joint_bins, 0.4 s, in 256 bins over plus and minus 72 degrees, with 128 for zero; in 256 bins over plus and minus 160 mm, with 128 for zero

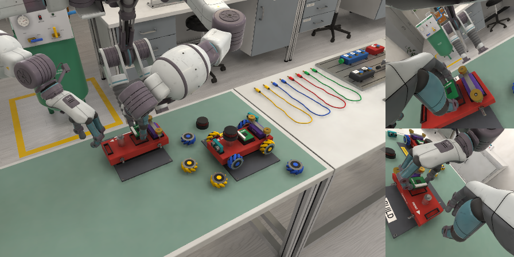R joints 88 89 -75 125 77 -43 9, 564 -382 134, 0 0 -100, 86 51 0, 38, tips 22 29 153, 34 87 155, 9 87 154. L joints 106 -1 -93 71 -59 98 74, 567 -215 98, -8 3 -100, 100 0 -8, 49, tips 21 -24 153, 34 -93 155, 9 -93 154. Torso joints 451. Base. Camera 1369 -455 780, -67 38 -64, 50 86 -1

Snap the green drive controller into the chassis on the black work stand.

128 128 128 128 128 128 128 81 128 128 128 128 128 128 128 128 128 129 131 127 136 121 120 129 74 128 128 128 128 128 128 128 128 128 128 128 128 128
